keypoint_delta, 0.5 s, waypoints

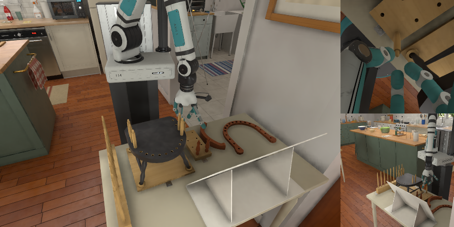R 70 527 720, 0 100 0, -93 0 -37, 20, tips 0 -19 146, 113 -37 129, 10 14 146, -10 14 146, -112 -36 130. Base. Camera 662, 0 58 82, 100 0 0

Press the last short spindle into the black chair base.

R500524499504499502496499499t500500500i500500500m500500500r500500500l500500500
